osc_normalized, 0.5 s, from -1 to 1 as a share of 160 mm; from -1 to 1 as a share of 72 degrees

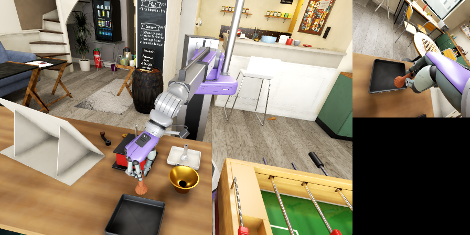R 800 -425 168, -1 0 -100, 62 -79 -1, 8, tips 15 36 121, 24 59 122, 6 60 122, -8 29 64, -17 31 56. Base. Camera 1230 -431 612, -85 19 -48, 16 98 10

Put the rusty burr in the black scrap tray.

[0.124, 0.013, -0.222, 0.002, -0.001, 0.035, 1.00, 0.000, 0.000, 0.000, 0.000, 0.000, 0.000, 0.000, 0.000, 0.000, 0.000, 0.000, 0.000, 0.000, 0.000, 0.000, 0.000, 0.000, 0.000]
